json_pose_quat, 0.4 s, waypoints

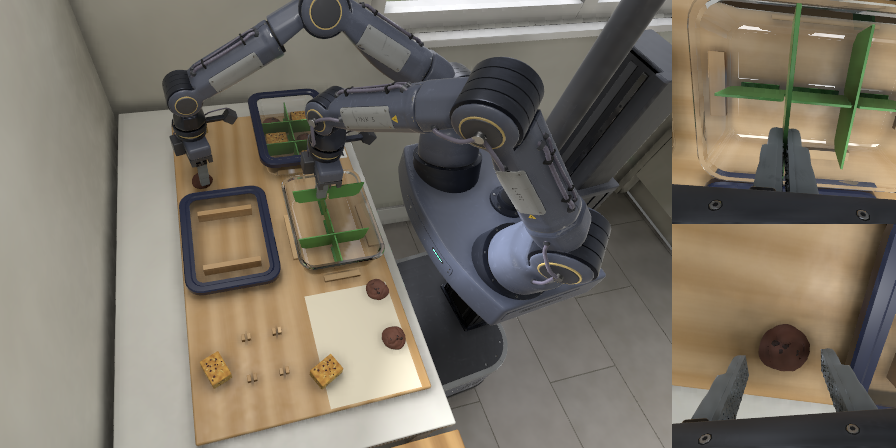R 616 -324 53, 0 0 -100, -13 99 0, 61. L 385 -135 120, 1 0 -100, 10 99 0, 2. Base. Camera 639 430 877, -27 -51 -81, -93 35 10
{"right": {"position": [0.616, -0.324, 0.053], "rotation": [0.000, -0.065, 0.998, -0.001], "gripper": 0.061}, "left": {"position": [0.385, -0.135, 0.120], "rotation": [0.003, 0.052, 0.999, 0.000], "gripper": 0.002}, "base": [0.000, 0.000, 0.000]}

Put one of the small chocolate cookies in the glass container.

{"left": {"position": [0.385, -0.135, 0.102], "rotation": [0.002, 0.053, 0.999, -0.001], "gripper": 0.000}}
